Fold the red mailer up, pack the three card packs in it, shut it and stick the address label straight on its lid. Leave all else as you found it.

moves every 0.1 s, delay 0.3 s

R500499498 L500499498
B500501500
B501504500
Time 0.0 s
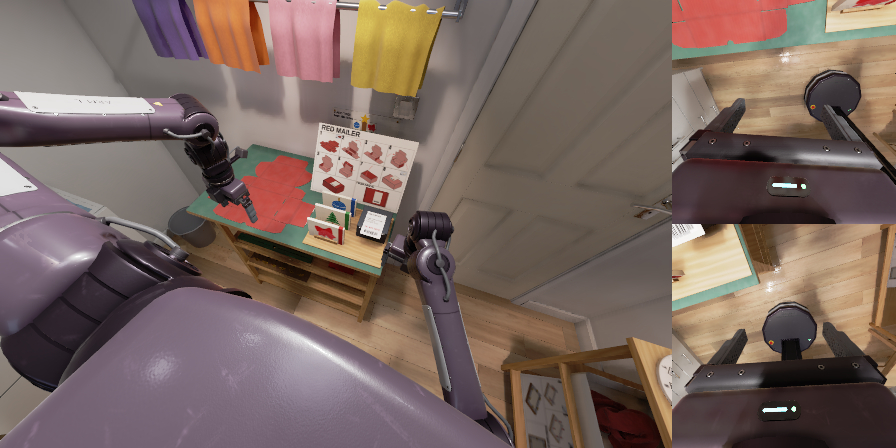C553 R546642319500600500586500448110e552616233 L426625361500600500585500448110e392522304 E531553

B501507501
R500500500 B502511502
B502515502
B503519502
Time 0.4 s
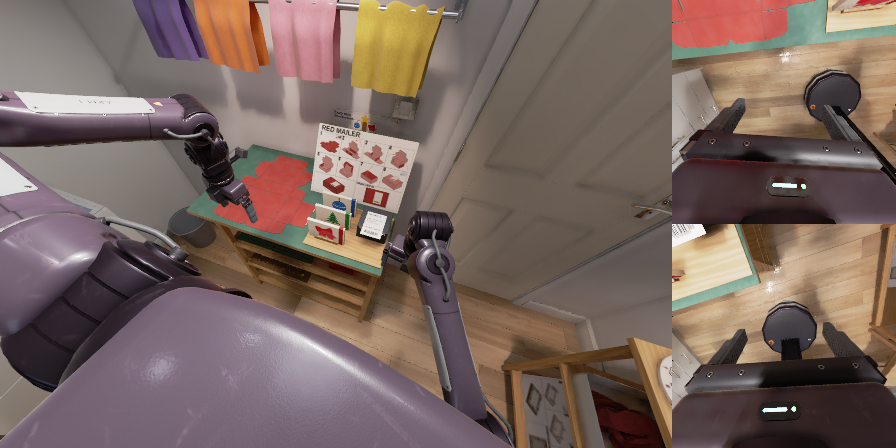C553 R545642319500600500585500448110e552616234 L426625361500600500585500448110e391522304 E531553

B503522503
B504526504
B504529504
B505532504
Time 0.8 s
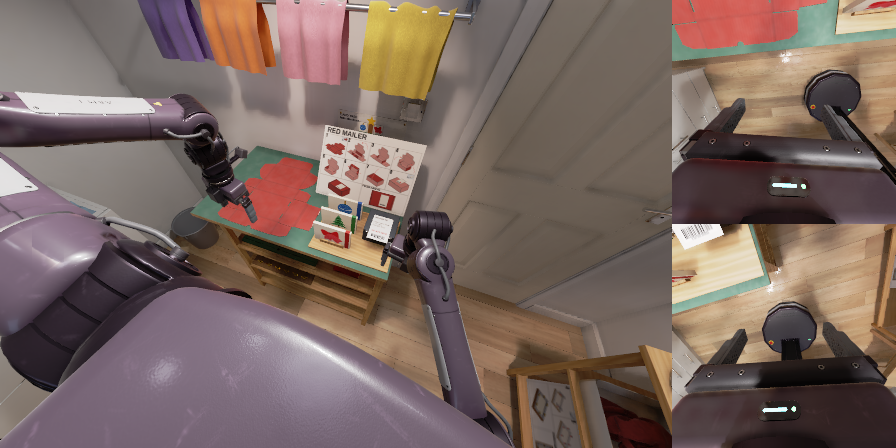C553 R545642319500600500586500448110e553616233 L426625361500600500585500448110e392522303 E531553

B505535504
B506537505
B506540506
B507543506
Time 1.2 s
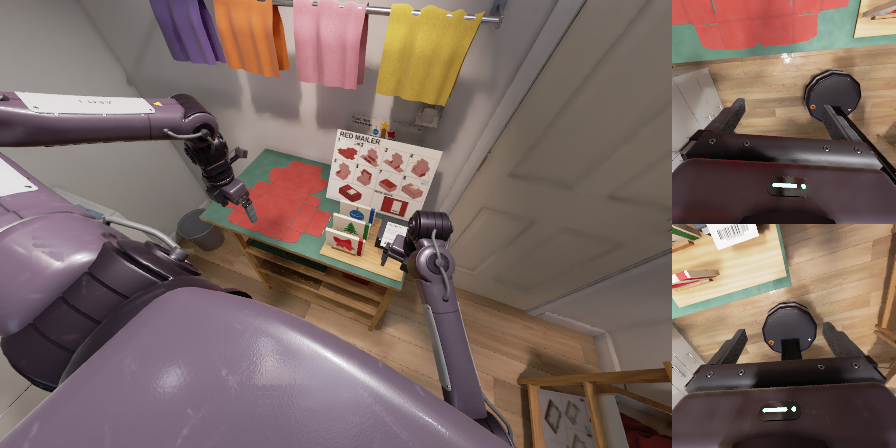C553 R545642319500600500586500448110e553616233 L426625361500600500585500448110e393522303 E531553

B507546506
B507548506
B507550506
B507551507
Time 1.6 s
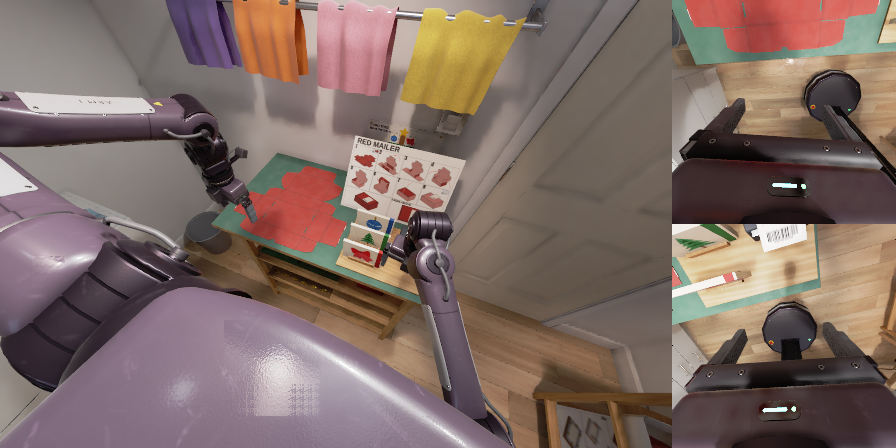C553 R545642319500600500586500448110e554616232 L426625361500600500585500448110e393522303 E531553

B508553507
B508554507
B508555507
B508556508
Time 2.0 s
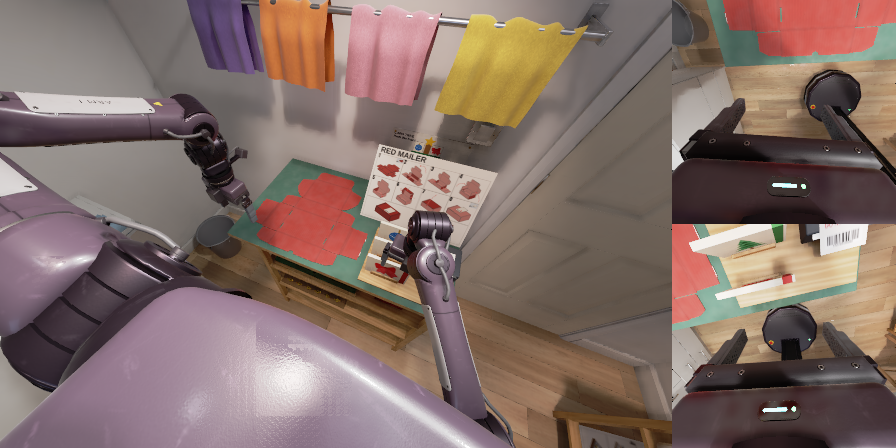C553 R546642319500600500586500448110e554616231 L426625361500600500585500448110e394522302 E531553

B509557508
B509558508
B509558507
B509557507
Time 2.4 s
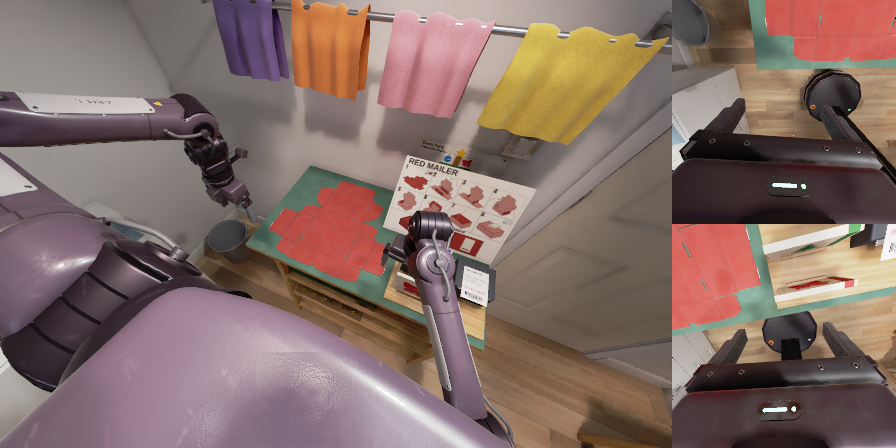C553 R546642319500600500586500448110e554616231 L426625361500600500585500448110e394522302 E531553

B508557508
B508557508
B508556507
B508555507
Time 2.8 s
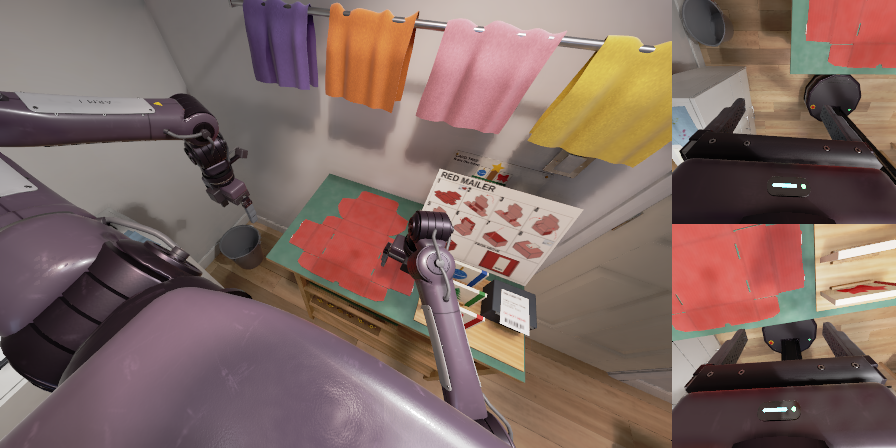C553 R546642319500600500586500448110e555616231 L426625361500600499585500448110e394522302 E531553

B508553507
B508552507
B507550507
B507548506
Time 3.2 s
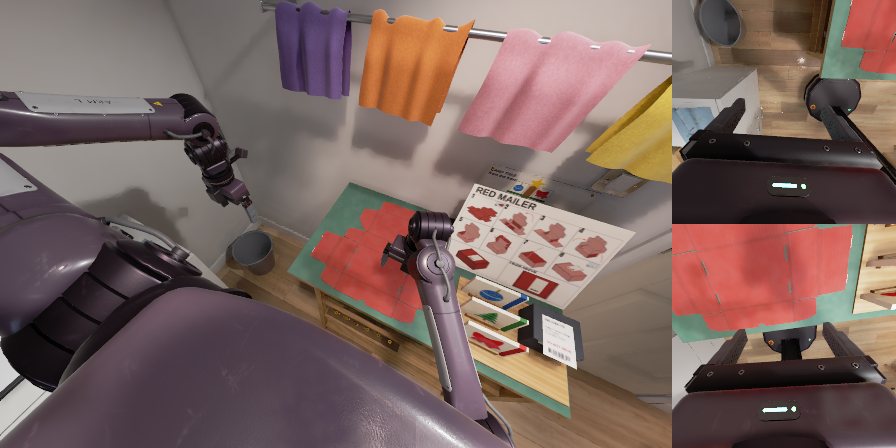C553 R546642319500600500586500448110e555616231 L426625361500600500585500448110e394522302 E531553

B507546506
B507544506
B506541505
B506539505
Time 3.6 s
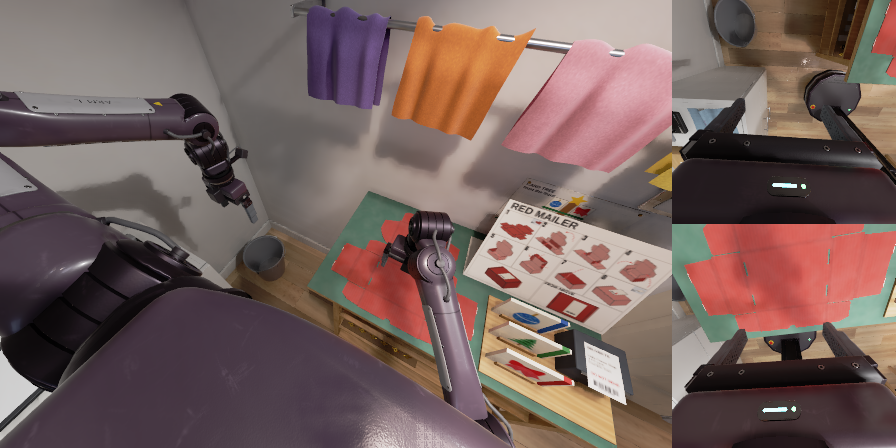C553 R546642319500600500586500448110e555616231 L426625361500600500585500448110e394522302 E531553

B506536505
B505533504
B504530504
B504527504
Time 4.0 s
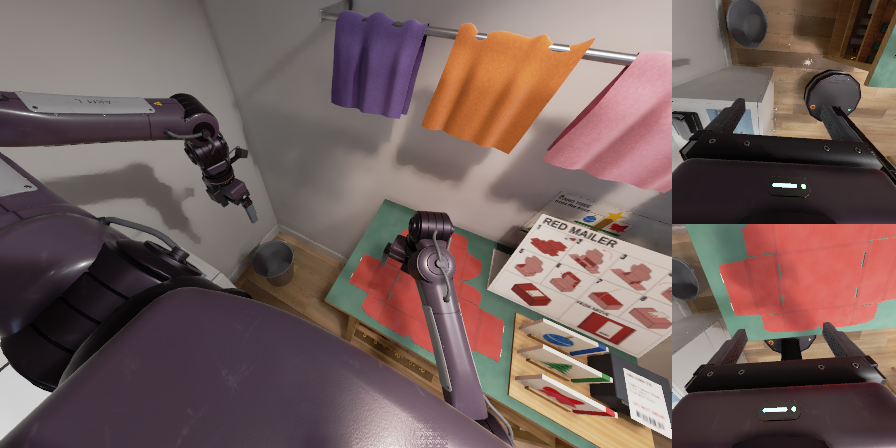C553 R546642319500600500586500448110e554616232 L426625361500600500585500448110e394522302 E531553

B504523503
B503519502
B502516502
B502512502
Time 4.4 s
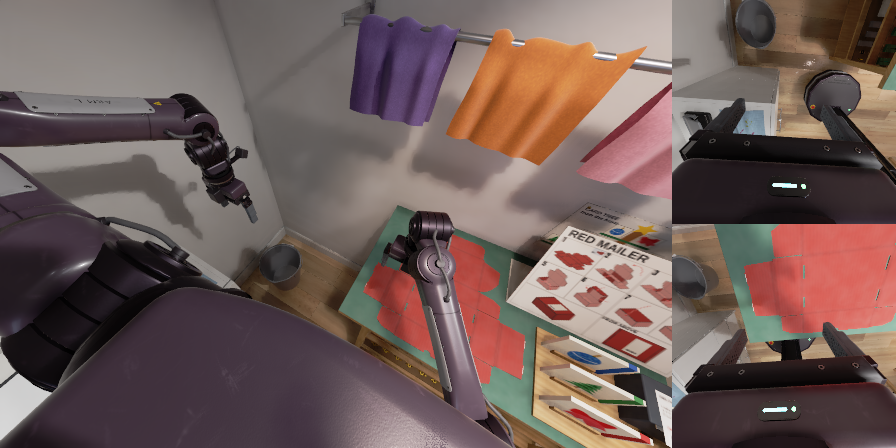C553 R546642319500600500586500448110e554616232 L426625361500600500585500448110e393522303 E531553

B502509501
B501505501
hold
hold
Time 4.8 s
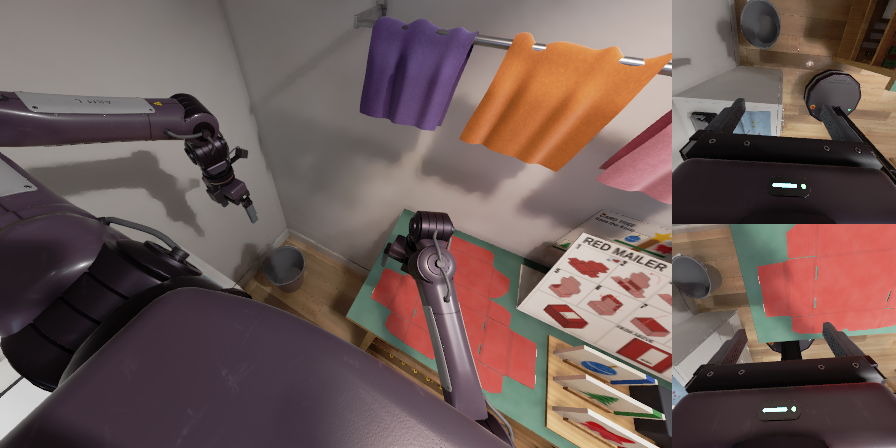C553 R546642319500600500586500448110e553616233 L427625361500600500585500448110e392522303 E531553

hold
R500503498e499502503 L500502498e500506502
R499510499e499509503 L499510499e500513502
R499515500e500515503 L499516499e500519502
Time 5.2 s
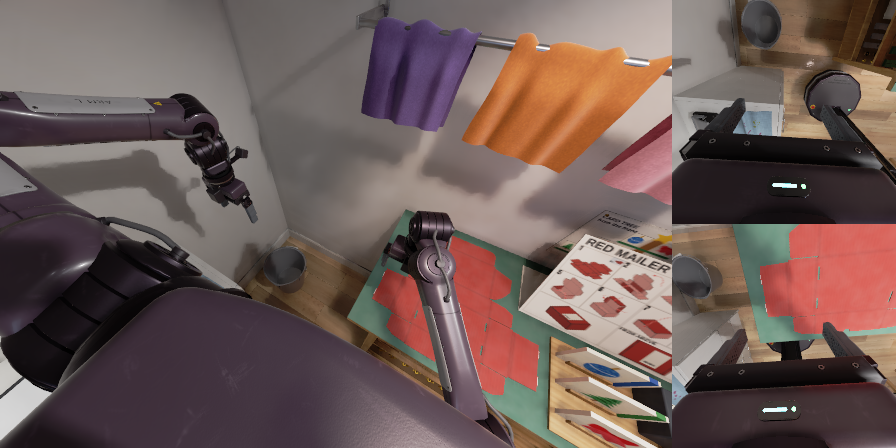C553 R546642319500600500586500448110e552616233 L426625361500600500585500448110e392522304 E531553

R500515500e500516503 L500515499e500519501
R501509499e500511502 L501509498e500513501
hold
hold
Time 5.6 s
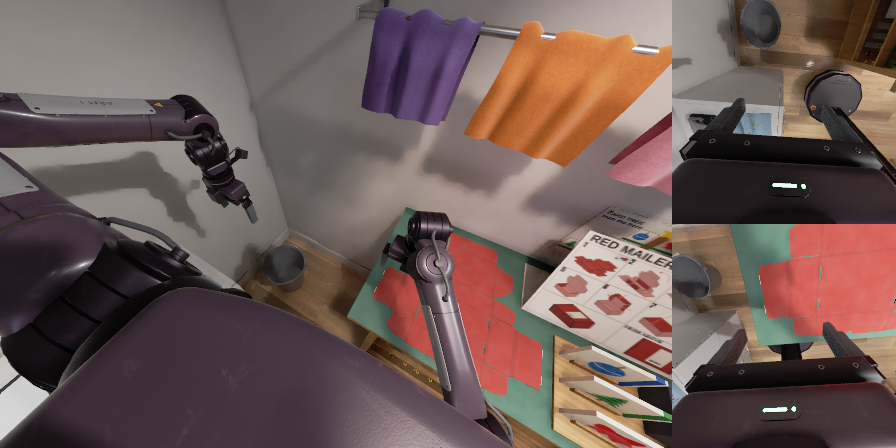C553 R546642319500600500586500448110e552615234 L426626361500600499585500448110e392522304 E531553

hold
R500501498
hold
L500499499 E493501
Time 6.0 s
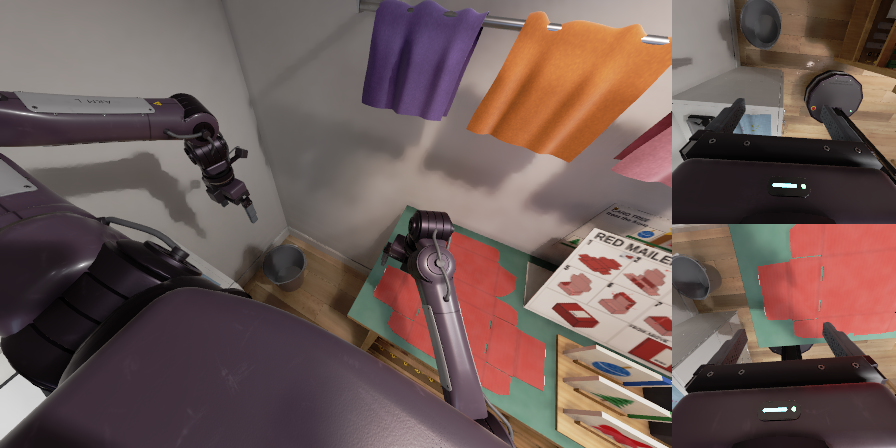C553 R546642319500600500586500448110e552616234 L426625361500600500585500448110e391522304 E531553

E471502
E439505
E409507
E392509
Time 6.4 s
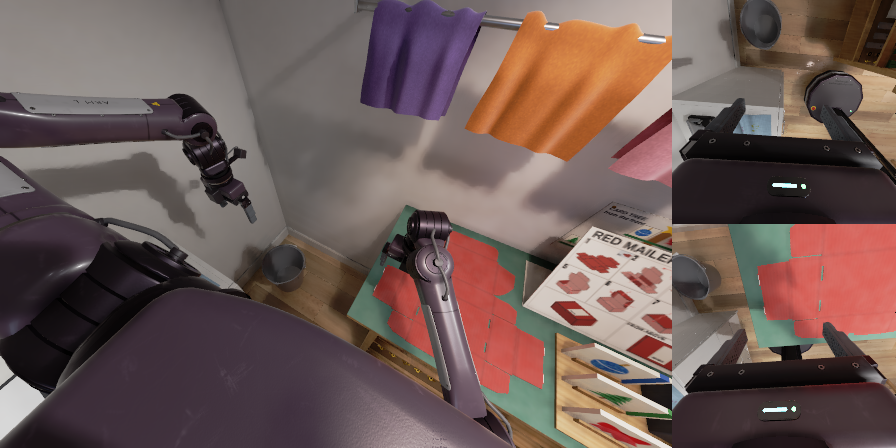C553 R544642320500600500586500450110e552616234 L424625360500600500586500449110e390522302 E530553

E395509
R501499499 E417507
hold
hold
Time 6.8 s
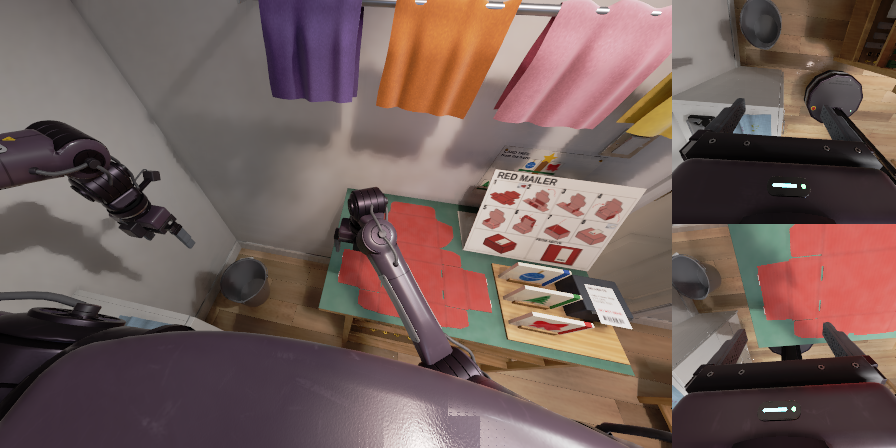C555 R509642332500600500599500485110e548615255 L383625324500600500599500485110e373522258 E508555

hold
hold
hold
hold
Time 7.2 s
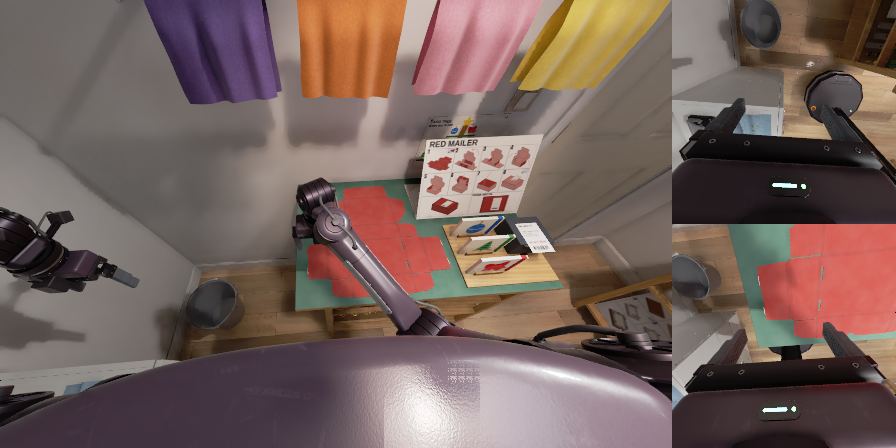C556 R487641332500600500600500508110e543615266 L366624297500600500600500508110e371522230 E495556

hold
L512502507504506498460
L522506515508513496460
L526507518509515495460
L526507518509515495500
L527507518510515495460
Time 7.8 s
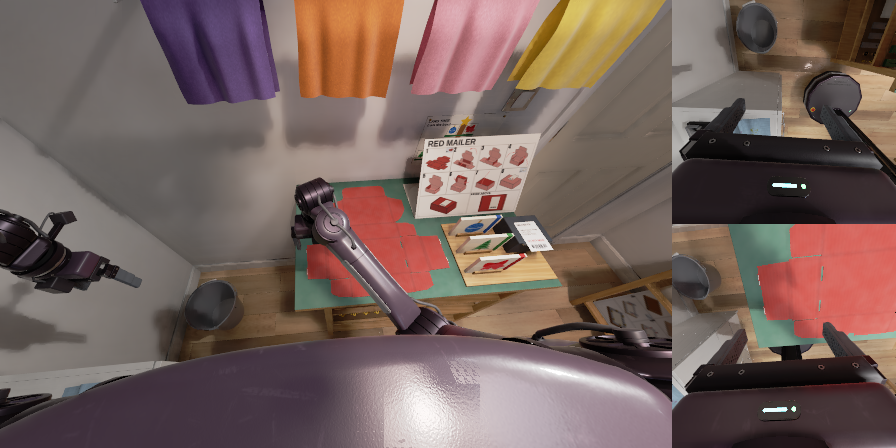C556 R487641332500600500600500508110e542615267 L369625299503600504600497501110e371522229 E495556

L526506518510515495460
L526506517509515495460
L526506517509515495460
L526506518510515494460
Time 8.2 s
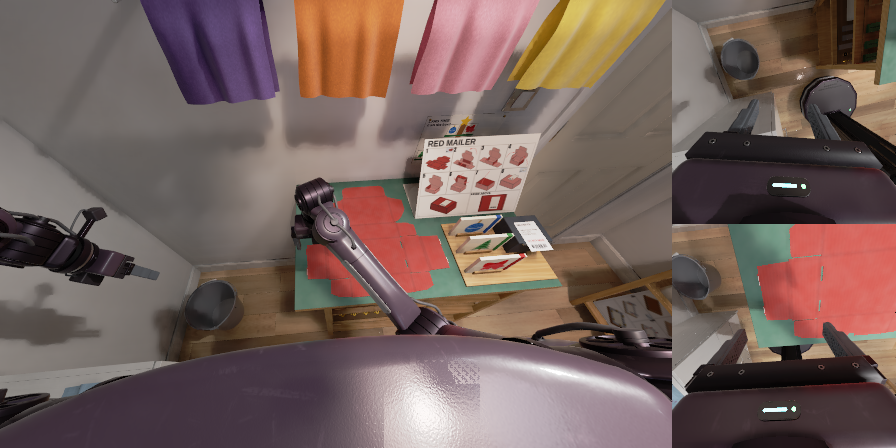C556 R487641332500600500600500508110e542615267 L380629307513598516597491477070e370525229 E495556

L526506517510515494460
L527506516509515495468
L527507517509515495500
L526508517509515495500
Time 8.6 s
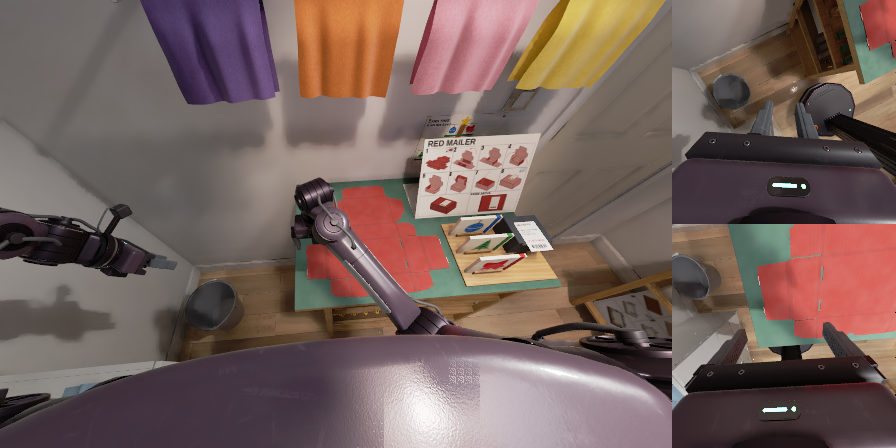C556 R487641332500600500600500508110e542615267 L391632315526593525588488454024e368532230 E495556

L526509516510515495500
L527512516510515495500
L527515516509515495500
L526519516509515495500
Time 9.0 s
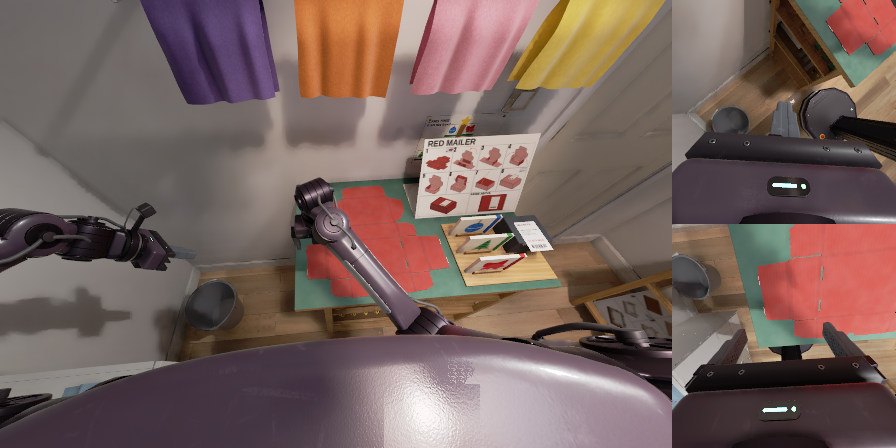C556 R487641332500600500600500508110e542615267 L402636323539587530574489433000e367544233 E495556

L526523516509515495500
L526529516509515495500
L527534515509515495500
L526539514509514496500
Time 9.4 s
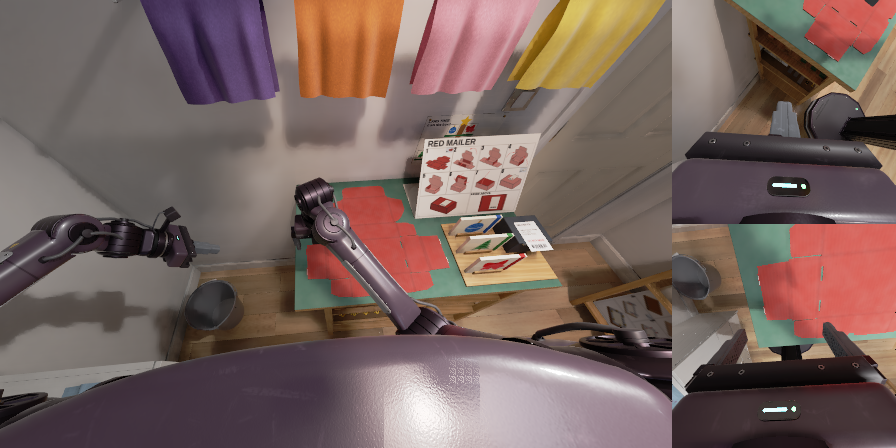C556 R487641332500600500600500508110e542615267 L413644331553579530555495417000e369562238 E495556

L524542514509513496500
L523543514509513496500
L522541512508513496500
L514524507505508498500
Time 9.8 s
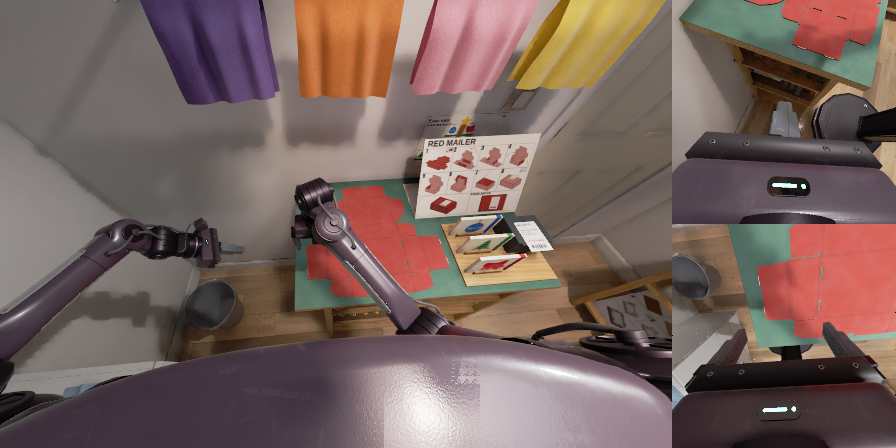C556 R487641332500600500600500508110e542615266 L425660338566570527535503406000e377579248 E495556

L504507502
hold
hold
hold
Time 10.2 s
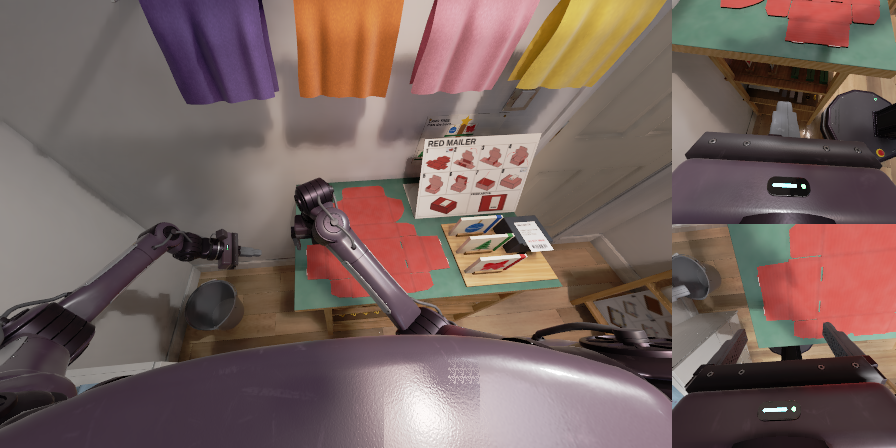C556 R487641332500600500600500508110e542615266 L432674342573564523521510403000e388589262 E495556

hold
L502498499
hold
hold
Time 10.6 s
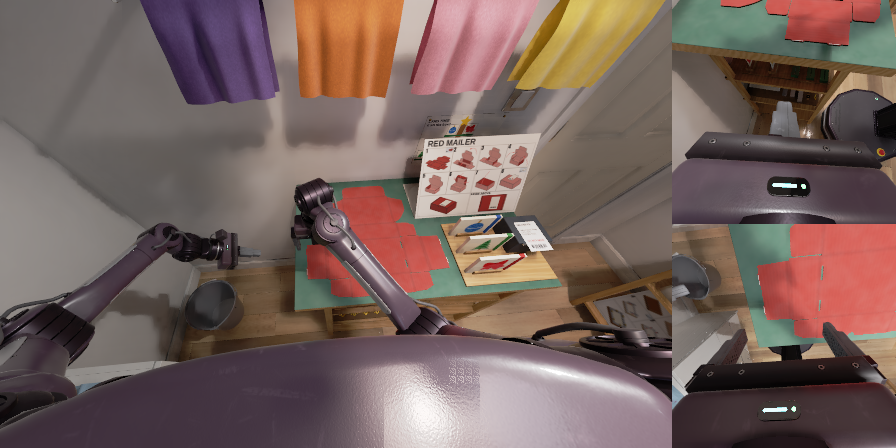C556 R487641332500600500600500508110e542615267 L432674342573564523521511403000e388589262 E495556

hold
R501499500501500500500
R502499506504500499500
R504499516509499498500
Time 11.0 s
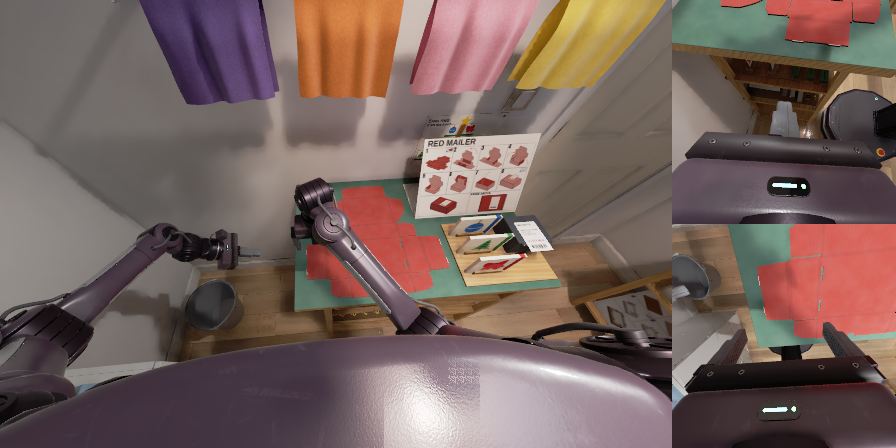C556 R487641332500600500600500508110e542615266 L432674342573565523521510403000e388589262 E495556

R505498528515498496500
R505496537520497495500e516495519
R505494545524495496500e521493521
R503492548526493498500e528489525
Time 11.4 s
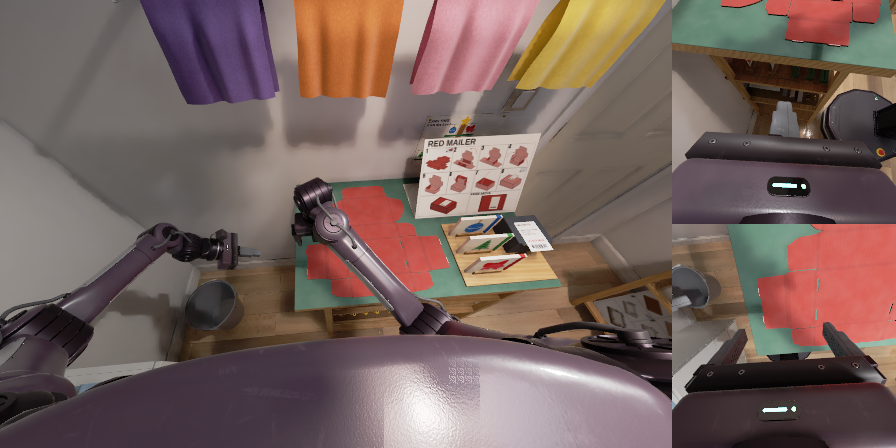C556 R487641337503599510600496509110e544615268 L432674342573564523521510403000e388589262 E495556

R502491548527490499500e533485528
R502493545525487501500e537480529
R504498539520485502500e539476528
R510505530514484503500e540472526
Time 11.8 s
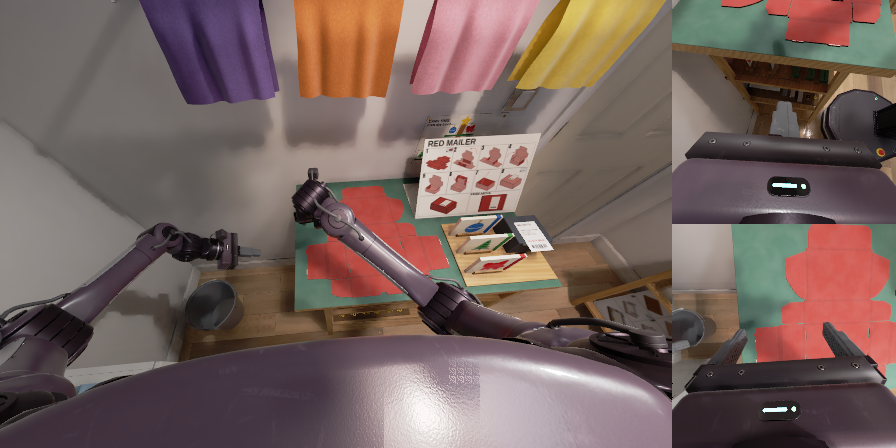C556 R489638357506589545598486514110e554611278 L432674342573565523521510403000e388589262 E495556

R519513521507484503500e541469522
R530520512499486503500e540466518
R542525503492490502500e537465514
R552526496488494501500e535466509
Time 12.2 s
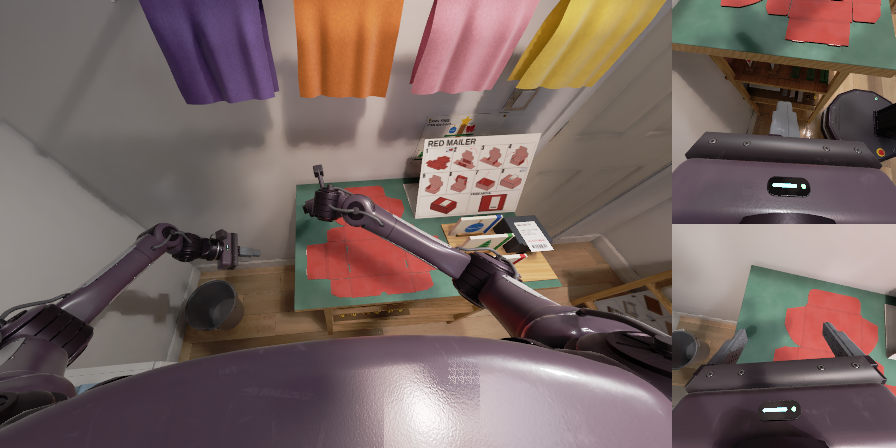C556 R491639373491574567593482531110e572601290 L432674342573564523521510403000e388588262 E495556

R558524490485498500500e531468505
R559519486483502500500e526471502
R556514485484504500500e521475500
R548510485486505500500e516481499
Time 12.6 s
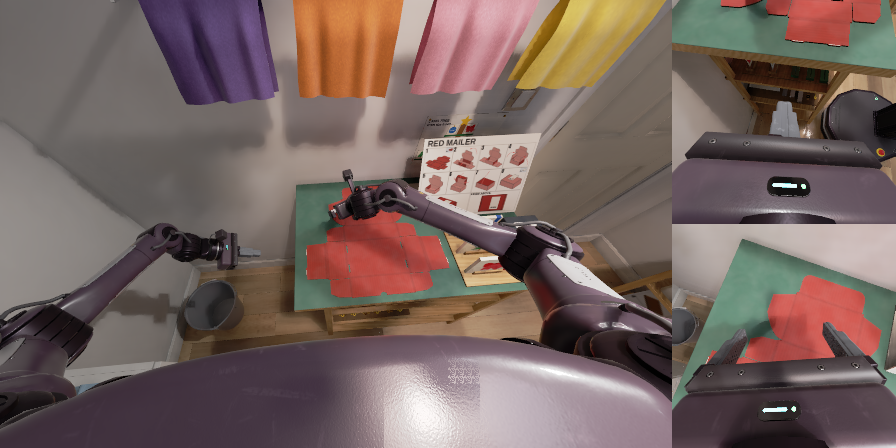C556 R510650374482581556589489545110e589586296 L431674342573565523521510403000e387588261 E495556

R536506487489505500500e510486500
R522503491493504499500e505491501
R510501496
R502500497499500500500
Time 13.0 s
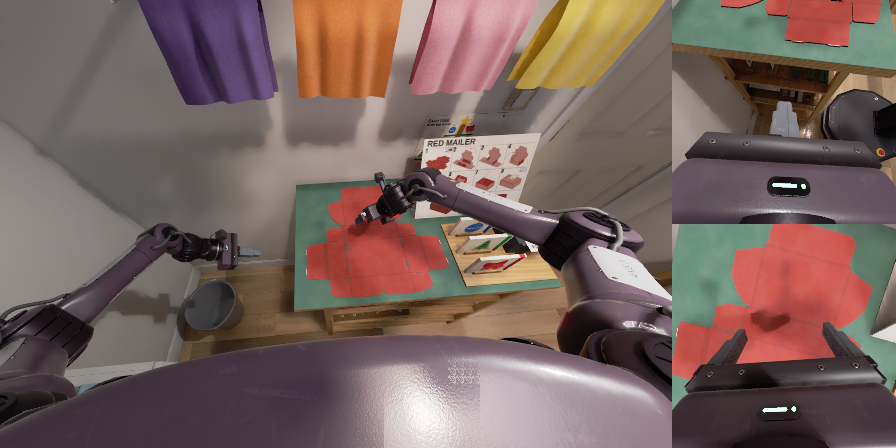C556 R532656369484591538591499541110e599575295 L431674342573565523521510403000e387588262 E495556

R500499499
hold
hold
hold
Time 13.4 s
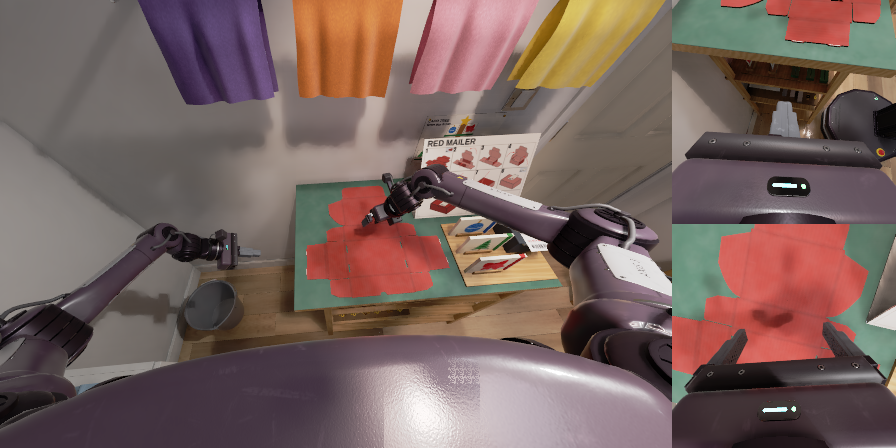C556 R536657367485593534592500538110e601572295 L431674342573565523521510403000e387588261 E495556

R500499498
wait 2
R501505499500500500460
R501511499500500500460
R501514499500500500460
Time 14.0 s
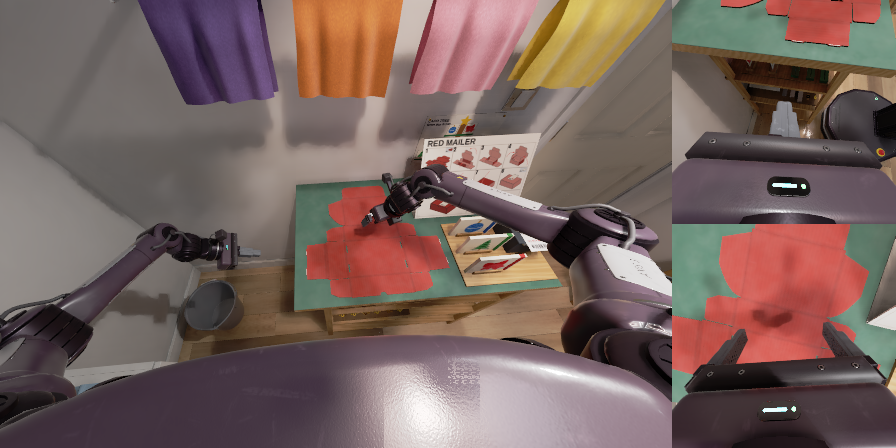C556 R536657367485593534592500539110e601572295 L431674342573565523521510403000e387588261 E495556

R501514499500500500460
R502514499500500500460
R501514499501500500460 L501498499501500500500
R501514499501500500460
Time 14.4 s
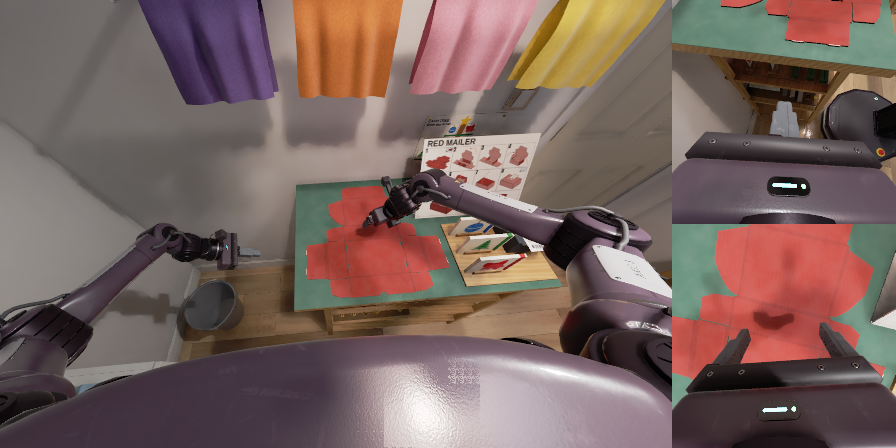C556 R536661367486593534592500539093e600574294 L431674342573565523521510403000e387588261 E495556

R501513499500500500460
R501513499500500500460 L500499499
R501514499500500500460
R502514500500500500470
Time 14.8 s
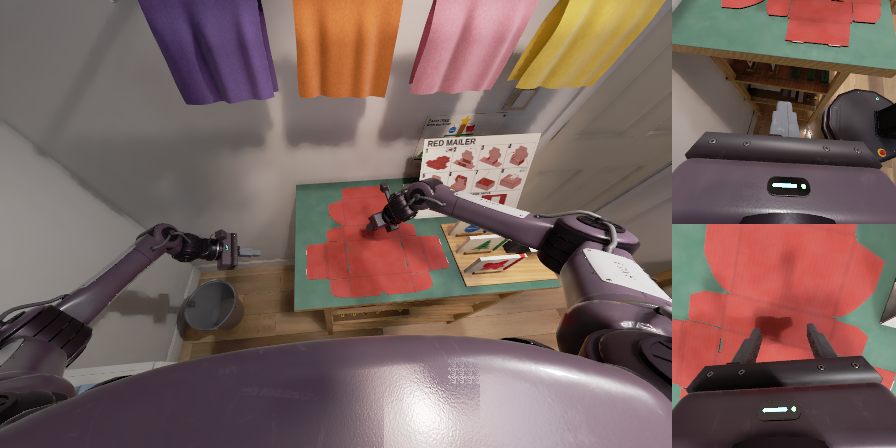C556 R536667367486593535592500539057e599577294 L431674342573564523521511403000e387588261 E495556

R501513500
R501512499
R501511498
R500510498
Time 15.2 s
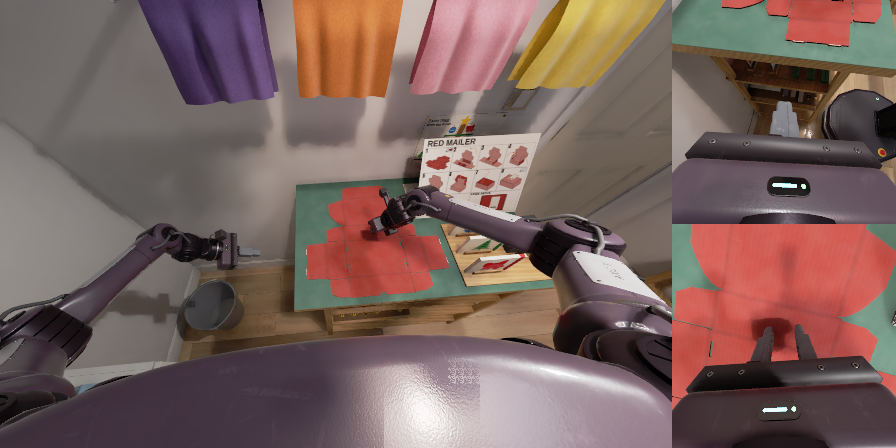C556 R537674367486593534592500539030e597579294 L431674342573564523521511403000e387588261 E495556

R500509499
L500499499
R501508499
Re496500503
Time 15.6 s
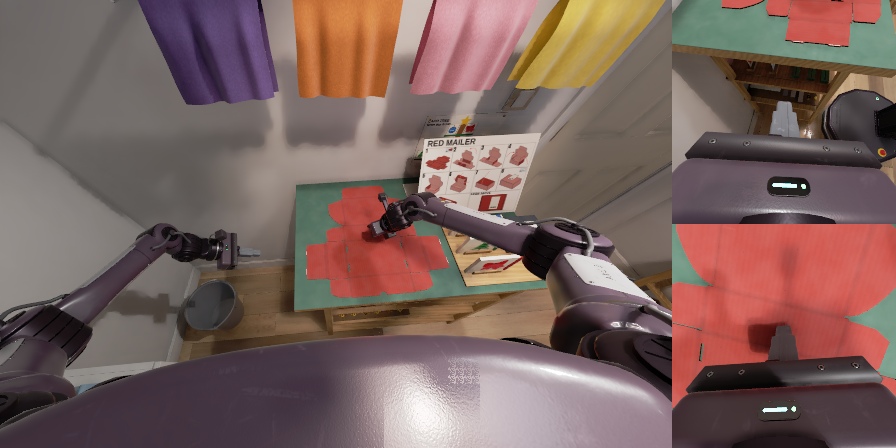C556 R537679367486593535592500539000e595581294 L431674342573564523521511403000e387588261 E495556

hold
hold
hold
hold
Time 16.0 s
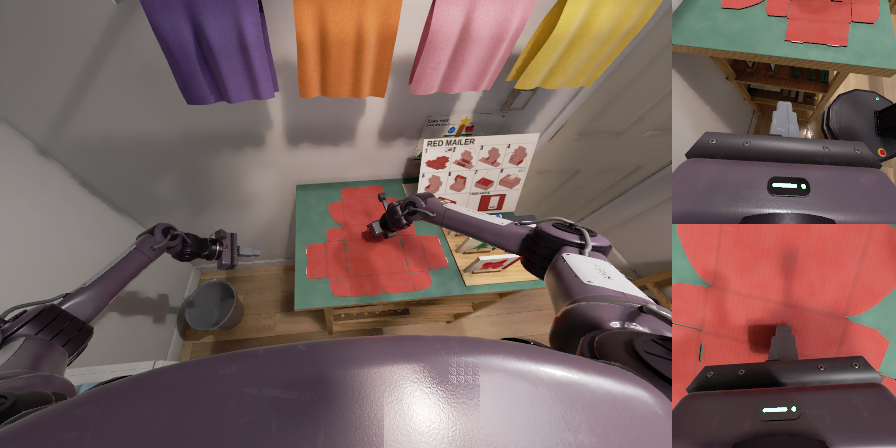C556 R537679368486593535592500539000e595581296 L431674343573564524521511403000e387589263 E495556

R493507494
R484507490
R477507486
R476508484
R475508484
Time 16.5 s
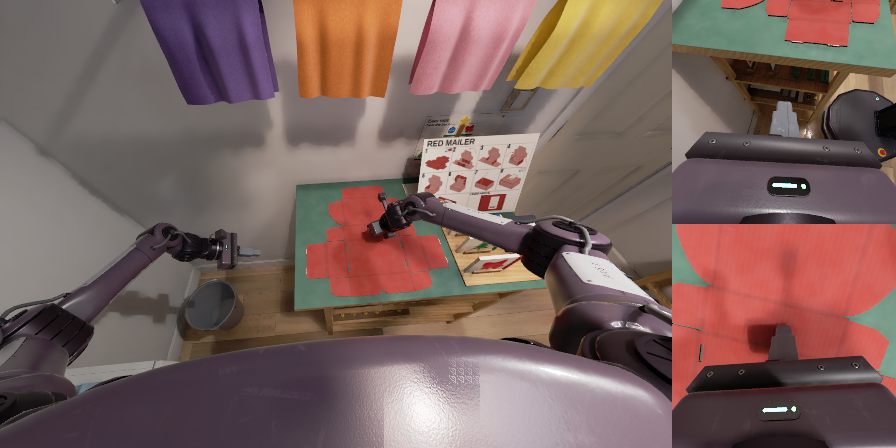C556 R536679368486593535592499538000e595581296 L431674343573564523521511403000e387589263 E495556

R475508483
R477508484
R477508485
R477508485e487506504
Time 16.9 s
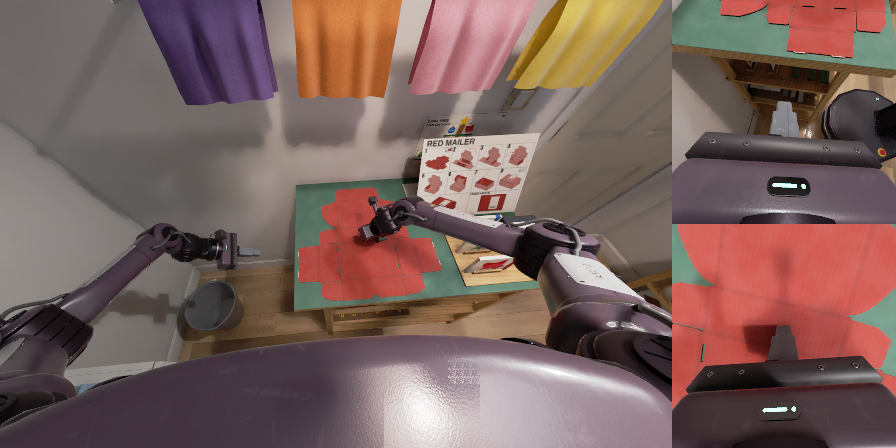C556 R527679364487592536592499538000e592583296 L431674342573564523521511403000e387589262 E495556

R476508483e487506504
R476508484e486507503
R477508485
R477508484
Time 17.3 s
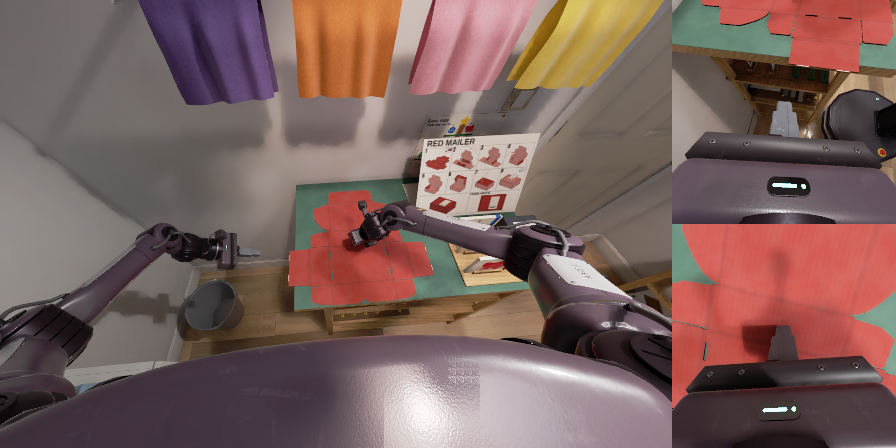C556 R519679359487592536593498538000e589585297 L431674342573564523521511403000e387588262 E495556

R476508482
R476508484
R477508484
R477508484
